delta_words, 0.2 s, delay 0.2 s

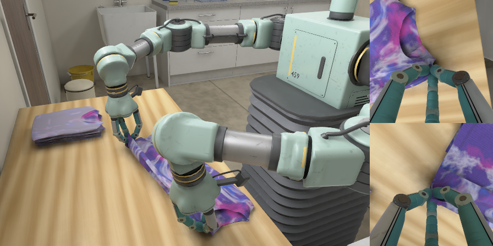R -177 473 765, 8 100 5, 53 0 -85, 1, tips 0 -5 147, 8 5 146, -9 6 146. L 38 474 423, 20 97 13, 53 0 -85, 0, tips 0 6 148, 8 -7 147, -7 -1 146. Base. Camera 509, 0 49 87, 100 0 0

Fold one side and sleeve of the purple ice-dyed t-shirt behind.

R left 11 down 10 near 7 tipaway 0 open 22t500523485i474484479m527484479 L left 13 down 10 near 8 tipaway 1 tipright 1 open 25t500476484i473518478m526512480
